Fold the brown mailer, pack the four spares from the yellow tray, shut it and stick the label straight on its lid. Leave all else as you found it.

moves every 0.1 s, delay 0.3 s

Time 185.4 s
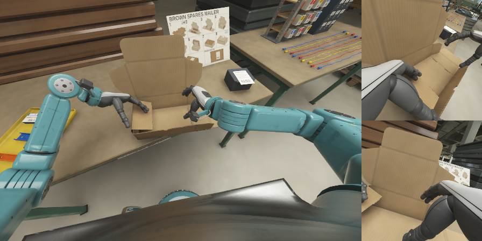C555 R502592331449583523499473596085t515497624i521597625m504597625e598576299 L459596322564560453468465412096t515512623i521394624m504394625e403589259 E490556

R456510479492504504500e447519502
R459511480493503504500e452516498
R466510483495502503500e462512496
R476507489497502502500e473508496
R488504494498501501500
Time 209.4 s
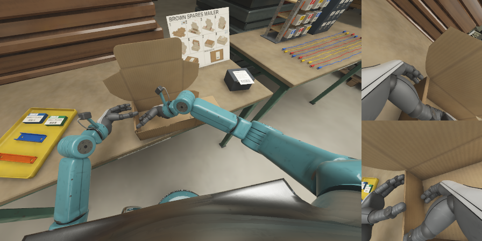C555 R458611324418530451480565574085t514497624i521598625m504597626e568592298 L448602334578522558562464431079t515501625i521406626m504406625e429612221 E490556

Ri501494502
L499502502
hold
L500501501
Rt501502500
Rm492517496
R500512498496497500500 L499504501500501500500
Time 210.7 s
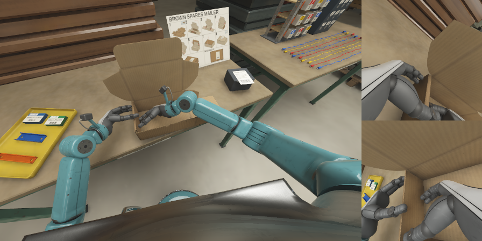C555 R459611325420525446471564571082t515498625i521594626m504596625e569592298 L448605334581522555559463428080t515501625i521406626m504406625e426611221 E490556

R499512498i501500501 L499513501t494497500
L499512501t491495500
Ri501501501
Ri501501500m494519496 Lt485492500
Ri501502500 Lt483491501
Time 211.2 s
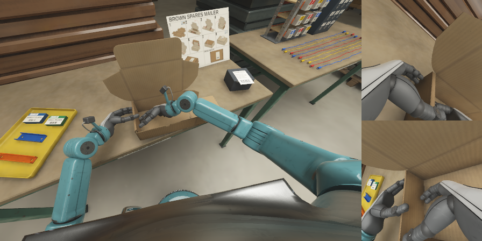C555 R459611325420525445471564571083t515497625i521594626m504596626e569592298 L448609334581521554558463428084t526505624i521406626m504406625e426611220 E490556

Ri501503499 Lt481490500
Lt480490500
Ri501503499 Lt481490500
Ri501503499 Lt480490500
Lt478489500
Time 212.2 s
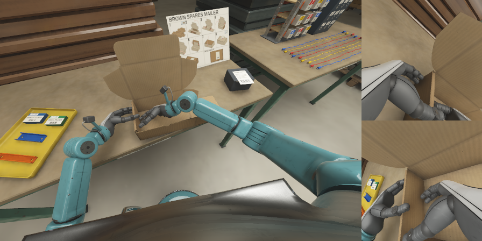C555 R459611325420525445471564571086t515497625i522598625m504597626e568592298 L448608334581521554558462428082t522503624i521406626m504406625e426611221 E490556

Lt475485498
hold
Ri500499501 Lt476485498
Rm494518496 Lt476484497
Ri500498501 L498513500500501504500t475484497
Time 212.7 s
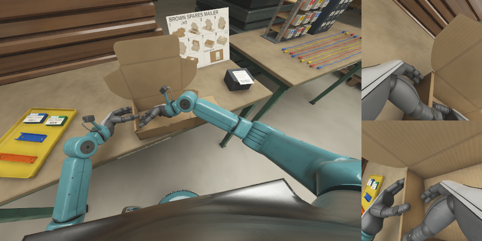C555 R459611325420524445471564571086t515497625i521599625m504597625e568592298 L448607335581521555558462428081t519502624i521406626m504406625e426611221 E490556

R498512499 L497514501498502506500t475484497
R498511499 L497515501496503508500t475484497
Ri500498500 L497517501496504508500t474484497
R497511498 L497517501498503507500t474483497
L496517500
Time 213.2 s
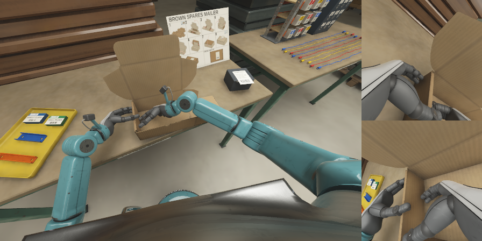C555 R459611325420525445471564571086t515497625i521598626m504597625e568592298 L448608335581526552558462429081t518502624i521406626m504406625e425611223 E490556

Lt473481497
R498511499 L497516500
Rm494517497 Lt473480497
L497515500501501503500
Rm494516497 Lt473480497
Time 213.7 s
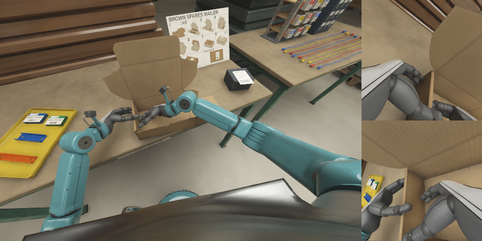C555 R459610325420525445471564571086t515497625i521597625m504598625e568592298 L448608335581531550558462429081t519503624i521406626m504406625e423611225 E490556

Ri501499500 Lt473480497
hold
Rm495515497 Lt473479497
Rm495514497
hold
hold
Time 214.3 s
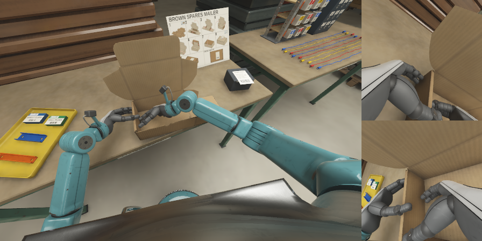C555 R459610325420525445471564571086t515497625i521597625m504599626e568592298 L448608335581531550558461429081t518502624i521406626m504406625e423611225 E490556

R499507499m495514497 Lt474479497
R501502500m495513497
R504498501 L497510500502500502500
R506495503m495509498 L498504500503500500500
R504496503i499500500m497505499 L498498500504499499500t475479497
Rm498501500 L498494500504499499500t479481497
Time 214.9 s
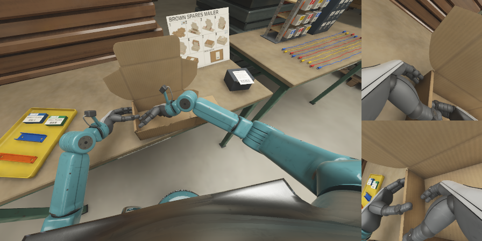C555 R460609324421524444471565570088t515497625i521597625m503603625e569591298 L448608334581531550558461429081t518502624i521406626m504406625e424611224 E490556

Rm499497500 L497492500504499500500
R500502500i500501500m500495500 L497490500504500500500t490488498
Rm500495500 L497494500503500500500t496492499
Rm502494501 L498498500t502499501
Rm503494501 Lt506504502
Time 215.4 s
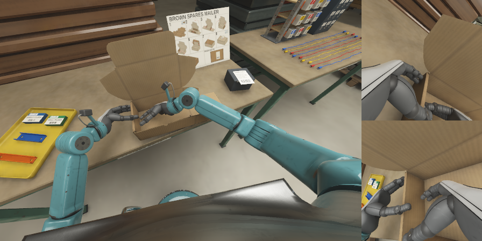C555 R461607324421524444471566569089t515497625i521597625m500606624e570591298 L448603334581526553559462429069t498489623i521405625m504406625e425611223 E490556

Rm503495501 Lt510509502
Lt514513501
Lt513512500
L501501500t509508500
L501501499
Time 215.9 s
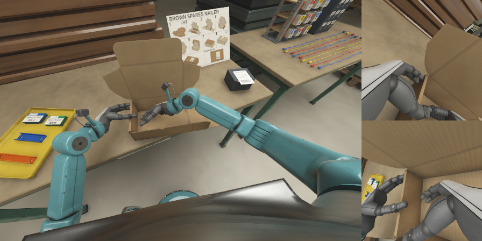C555 R462608324421524443471567569086t515497625i521598625m503598625e570591298 L448601334581525553559464428069t503490624i521406625m504406625e425611223 E490556

hold
R500501500
hold
hold
R518489503505501499500 L499488499502506504500t501506500i500494500m500494500
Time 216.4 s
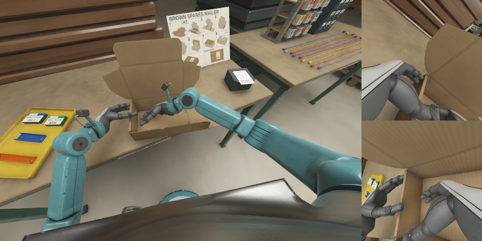C555 R462608324421524443471567569086t515497625i521598625m504597625e570591298 L448601333581525553559464428079t515500625i521406625m504406625e425611223 E490556

R536478506511502498500 L498477498504512509500t501512499i500492500m500488500
R546479509514502497500 L500475498504515511500i500492500
R548485510515502497500 L502480498504515511500i500493499m500493500
R549491511515502498500e545486490 L503487499505515510500t500502499
R549494511515502498500 L506493499505515510500
R549496511515503497500 L508497500505515511500
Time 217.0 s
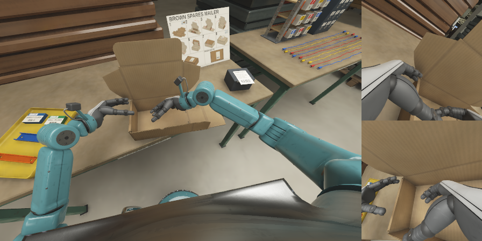C555 R479600328420537452476553581086t515497625i521598625m504597625e587587297 L448592332586535539548476416096t515511623i521397625m504395626e412606228 E490556

R549496511515503497500 L509499500504514511500
R549496511515502497500 L510500499504514510500
R549496512515502497500 L511500499505515510500
R547496515516502498500 L510500500505515511500
R542497521515502498500 L510500500504515511500
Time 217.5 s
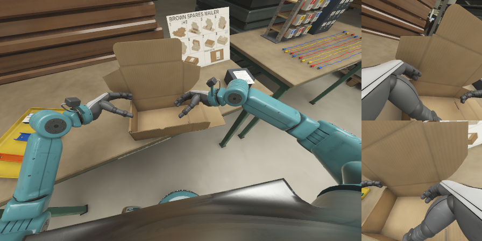C555 R505598335420552469482529594086t515497625i521598625m504597625e609578288 L453591331585549519527491404096t515512623i521394624m504394626e404600235 E490556

R529499533513503498500 L510502500504514510500
R514504541511502498500 L510504500505514510500
R503518534508501499500 L509507501505515510500
R498532520505501499500e487514506 L508509502505515511500
R496536507e490513501 L509512502504514511500
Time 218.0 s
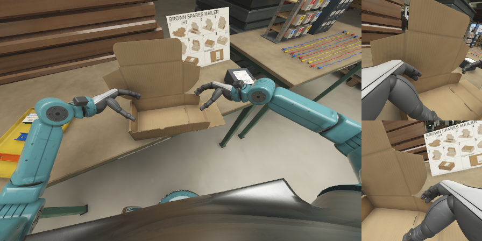C555 R523598350421560486486504599086t515497625i521598625m504597625e618572283 L458592330576564501500502400096t515512623i521394624m504394626e400595243 E490556

R496531500 L508515503504514510500
R497519498 L508516504505515510500
L507518503505515511500
L507518503505514511500
L508518503504514511500
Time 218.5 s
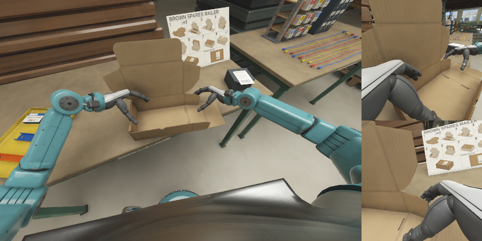C555 R522613355422562490487500599086t515497625i521598625m504597625e613578284 L462600331561578488472507404096t515512623i521394624m504394626e401592251 E490556

L508522504504514511500
L507527504504514510500
L505531502503509506500
L502532500502504503500
L501527500
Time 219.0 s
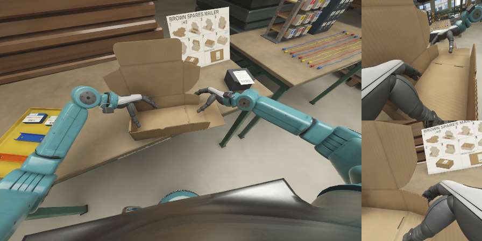C555 R522613355422562490487500599086t515497625i521598625m504597625e613578284 L465612333540590481447506416096t515512623i521394624m504394626e405590259 E490556

L500519500
L500516498499500501500
L500516497t497498501m498498500
Lt496497501
Lt495497501m497497500
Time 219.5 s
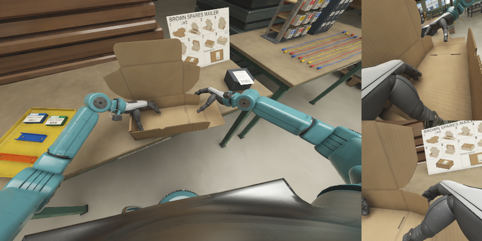C555 R522613356422562490487500599086t515497625i521598625m504597625e613578284 L465620334537591482443507418096t518514622i521394624m506395625e407592259 E490556

Lt494496500m496497500
Lt494496501
R500500502 Lt493496501m495496501
R500500503 Lt493495501
Lt493495501m495496501
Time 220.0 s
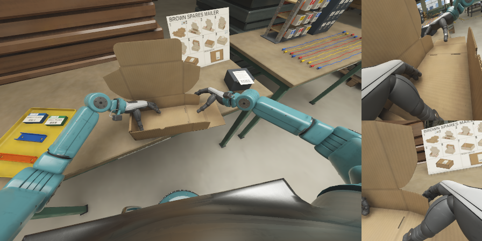C555 R522613355422562490487500599086t515497625i521598625m504597625e613578284 L465620334537591482443507418096t518514622i521394624m506395625e407592259 E490556

Lt492495501
Lm495495500
Lt492494500
Re498505498 Lm495495500
R499500502e494514493
Re489521490 Lt491493501m495495500
Re486524488
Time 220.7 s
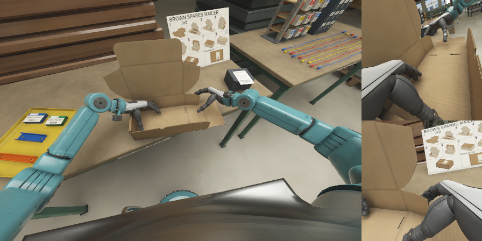C555 R522612356422562490487500599086t515497625i521598625m504597625e613579284 L465620334537591483443507418096t517514623i521394624m505395625e406592259 E490556

Re484525488
Re482524488 Lt490493500
Re479524488 Lt490492500
Re478522489 Lm495496501
Lt490493500
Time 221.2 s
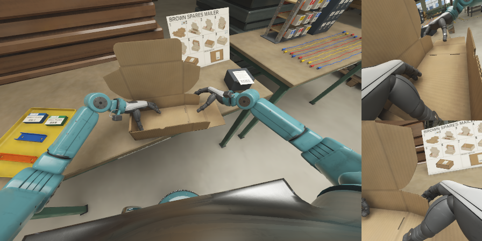C555 R522612356422561490487500599086t515497625i521598625m504597625e605591278 L465619334537591482443507418096t516514622i521394624m504393625e406592259 E490556

R500502502 Lt491493500
Lt491494500m496498501
Lt492494500m496499500
Lt493494500
Lt494494501m496499500
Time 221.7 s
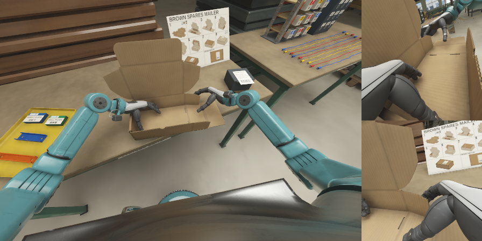C555 R522612356422562490487500599086t515497625i521598625m504597625e600596276 L465619334537591483444507418096t516513622i521394624m504392626e406592259 E490556

Lt495493501m496500501
Lt496494501
Lt493493500
Lt494494500m496500500
Lm496501500
hold
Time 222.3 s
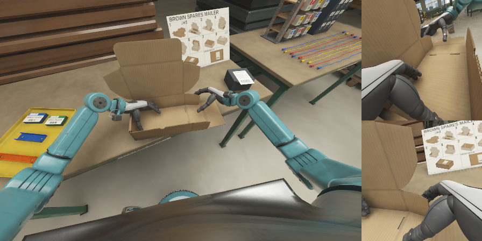C555 R522612356422562490487500599086t515497625i521598625m504597625e600596276 L465619334536591482443507418096t517513622i521394624m504392626e406592259 E490556

Lt495494501m496502501
hold
hold
Lm496503501
hold
hold
hold
Lt494493501m496503502
Lm496504502
hold
hold
hold
Lm496505501
hold
hold
hold
hold
Lm496506502
hold
hold
hold
hold
Lm496507502
Lt493493501
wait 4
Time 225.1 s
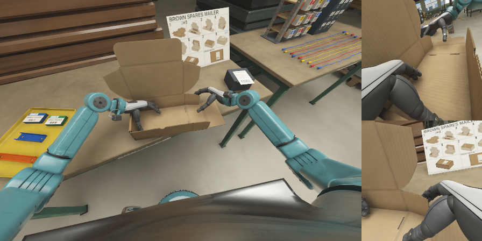C555 R522612356422562490487500599086t515497625i521598625m504597625e600596276 L465620334537591482443507418096t517514621i521394624m504393625e406592259 E490556

Lm495507502
hold
hold
Lm496508501
hold
hold
hold
hold
Lm496508502
hold
hold
hold
hold
hold
hold
Lm497509502
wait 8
Lt493492501
hold
hold
hold
Lm497510503
hold
hold
Lm497510502
hold
hold
hold
R499500486500501499500 Lt492492501m497510501
R497500472500501497500
R492500469500501497500
R485501474500502497500i500499500
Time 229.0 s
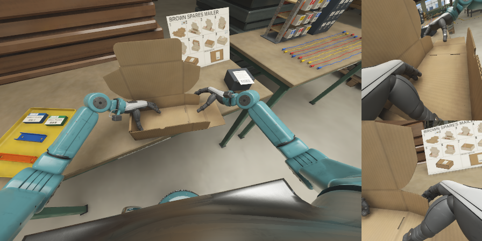C555 R522612355422562490487500599086t515497625i521598625m504597625e601597274 L465619334537591483443508418096t517514621i521394624m504393626e406592259 E490556

R478502479500502497500
R474502484500501497500i501497501
R472502490500501497500
R471502495
R471502502499501498500i501497500 Lm497509502
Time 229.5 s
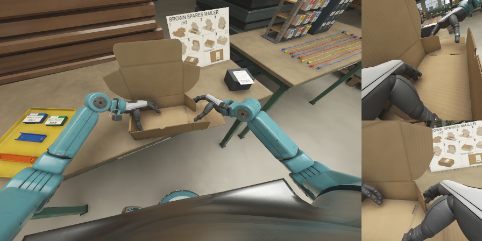C555 R515612341425566494491499600086t515497625i521598625m504597625e598601266 L465620334537591483443507418096t517514621i521394624m504394625e406592259 E490556

R473502508
R477503513500501498500
R483502515
R490502510i500502500
R499500503m501501500
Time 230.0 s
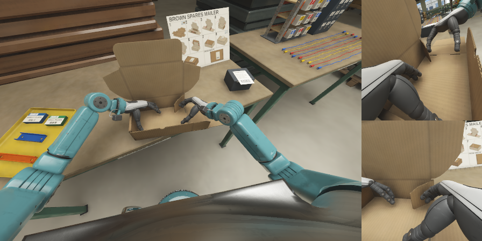C555 R501613340428569495493500600084t515496625i521595626m504597625e585606270 L465620334537591482443507418096t517514622i521394624m504394625e406592259 E490556

R515490492500499501500
R531479484m501503500
R539469486500499501500
R539467492499498502500t500497500i500504500m500504500
R542480491498495505500t500492499i500507500m500508500
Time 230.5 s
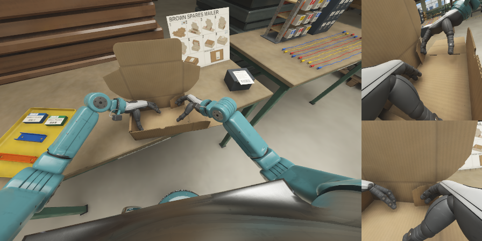C555 R502610341428569496493500600085t515496625i521596626m504597625e589605269 L465619334537591482443507418096t517514622i521394624m504393625e407592259 E490556

R546497485498492507500t501492499m500508500e546479470
R548510480498490510500i500505499e545477460
R545517478498490511500t500497499e538476458
R540520473498491510500e526481457
R533521466498492509500e512489455
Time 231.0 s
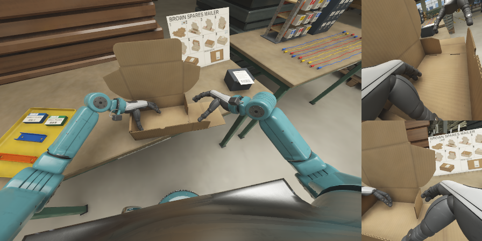C555 R525600333423563488485500599096t515490623i522603625m504605626e611594259 L465620334537591483443507418096t517514622i521394624m504393625e406592259 E490556

R525523460498493507500
R515523458499495505500
R490519466499496503500
R469513481499497502500
R470505509499495501500
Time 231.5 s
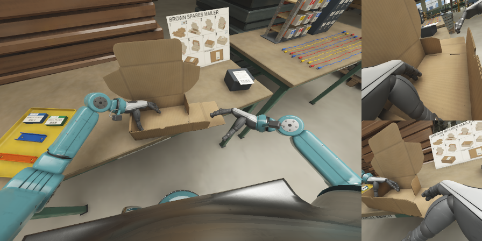C555 R543610315417549475471500596096t515488623i522605624m504606626e617589235 L465620334537591483443507418096t517514622i521394624m504393625e406592259 E490556

R481500531499494501500
R484498537499493501500
R479498531499492500500
R473498523500492500500i500502499
R469499514500493501500i500503499
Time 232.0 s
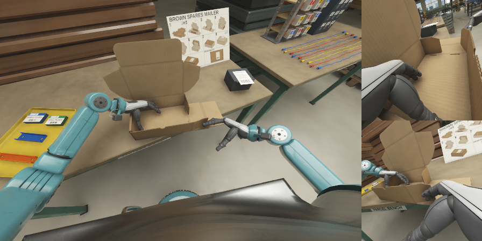C555 R533614315417546468463500593096t515488623i522605625m504606626e612595246 L465620334537591483443507418096t517514622i521394624m504393625e406592259 E490556

R469500503499494501500i500503499
R471502494499494500500i500505498
R476502488500494500500
R481502484500494501500
R488503481499494501500
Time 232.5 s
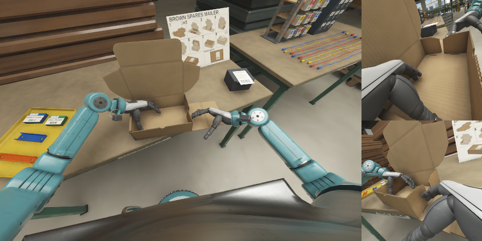C555 R518613321422545456451500587096t515488623i521605624m504606626e604599260 L465620334537591483443507418096t517514622i521394624m504393625e406592259 E490556

R493503482499495501500
R497502489500497500500 Lm498510502
R500501499i501503499
R505500513500502500500
R512499524500505499500
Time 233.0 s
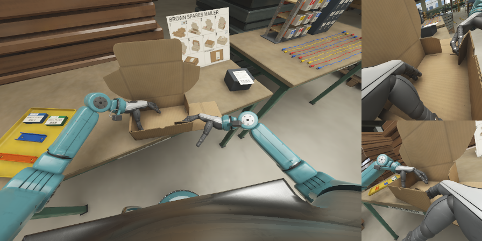C555 R511614312426544449443500582096t515488623i521605624m504606626e603600259 L465620334537591483443507418096t517514622i521394624m504393625e406592259 E490556

R520499524500507499500
R527499518500508499500i500499500
R531501512500507499500i500498501
R530500508500506499500
R519501505500504500500
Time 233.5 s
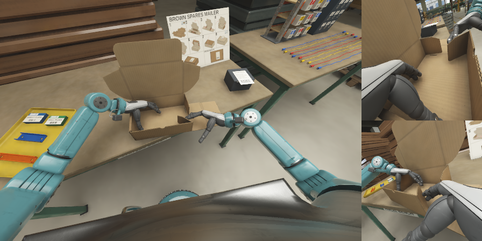C555 R518613319423545454449500586096t515488623i522608623m504606626e605598259 L465620334537591483443507418096t517514622i521394624m504393625e406592259 E490556

R507501502 Lm497510501
hold
hold
hold
hold
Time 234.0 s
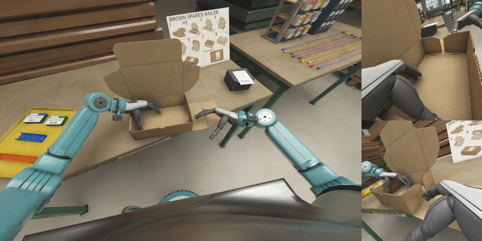C555 R528613322420545460456500590096t515488623i521606624m504606626e609596256 L465620334537591482443507418096t517514622i521394624m504393625e406592259 E490556

R499501502 Lm497511502
hold
hold
hold
Lm497511503
hold
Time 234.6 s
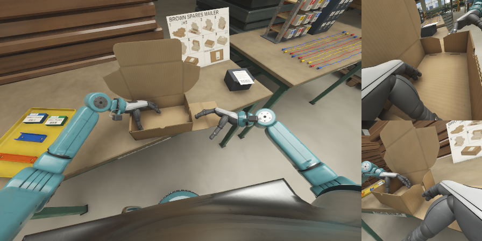C555 R527613322420545460455500589096t515488623i521606624m504606626e609596256 L465620334536591482443507418096t517514622i521394624m504393625e407592259 E490556

hold
hold
hold
Lt493493501
hold
hold
hold
hold
hold
Lm497510501
hold
hold
hold
hold
hold
hold
hold
hold
hold
hold
Lm498510502
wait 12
Lm497509503
hold
hold
hold
hold
Lm497509501
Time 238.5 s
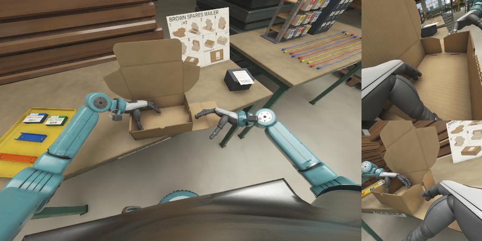C555 R527613322420545460455500589096t515488623i521606624m504606626e609596256 L465620334537591483443508418096t517514622i521394624m504394626e406592259 E490556

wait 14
Lm497509501
hold
R500501501
R509502492500503499500
R522503480500506499500
R531503472500506501500 Lm497509502
R533502472499504503500
R534505478498503504500
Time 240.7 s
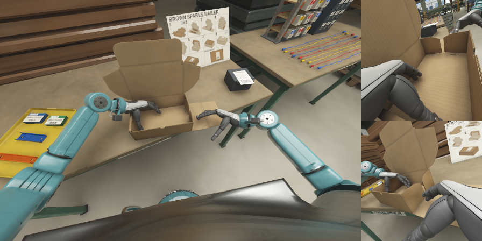C555 R532614318419546464459500591096t515488623i521606624m504606626e613594249 L465620334537591482443507418096t517514622i521394624m504394625e407592259 E490556

R536512484498503505500
R536520493498503506500
R534527501498503506500
R525532507498502504500
R513535510498501502500 Lm497509503
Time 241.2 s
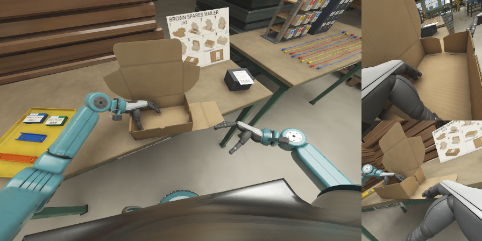C555 R551618308413539469466499594096t515488623i521606624m504606626e614591231 L465620334537591482443507418096t517514622i521394624m504393625e407592259 E490556

R502525522
R496511535
R495496530
R497486514 Lm497509502
R499481503
